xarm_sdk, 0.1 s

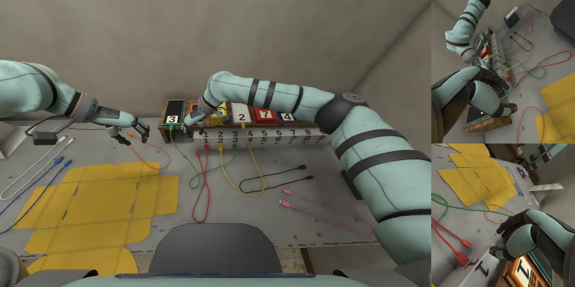R 468 76 126, 6 0 -100, -19 98 -1, 26, tips 13 20 104, 20 58 105, 5 59 105. L 366 224 217, 0 0 -100, -33 94 0, 29, tips 13 -19 104, 19 -60 105, 5 -60 106. Base. Head 0 48. Camera 123 2 535, 59 0 -81, 0 -100 0
right.set_servo_cartesian([467.5, 76.3, 125.7, -179.5, 3.7, -168.7])
right.set_gripper_position(274)
right.move_thumb(13.3, 20.0, 104.4)
right.move_index(20.2, 58.5, 105.5)
right.move_middle(5.2, 58.7, 105.2)
left.set_servo_cartesian([366.2, 223.9, 216.6, 179.9, 0.0, -160.8])
left.set_gripper_position(302)
left.move_thumb(13.2, -18.6, 104.4)
left.move_index(19.4, -59.9, 105.1)
left.move_middle(5.2, -59.7, 105.6)
base.move(0.0, 0.0, 0.0)
head.move(-0.1, 48.1)

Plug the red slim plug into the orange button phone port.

right.set_servo_cartesian([443.5, 79.7, 104.5, -179.8, 1.6, -170.6])
right.set_gripper_position(273)
right.move_thumb(13.1, 20.1, 104.4)
right.move_index(20.1, 58.5, 105.7)
right.move_middle(5.2, 58.6, 105.2)
left.set_servo_cartesian([365.9, 223.9, 216.7, 179.9, 0.0, -160.7])
left.move_thumb(13.9, -18.4, 104.5)
left.move_index(19.4, -60.2, 105.0)
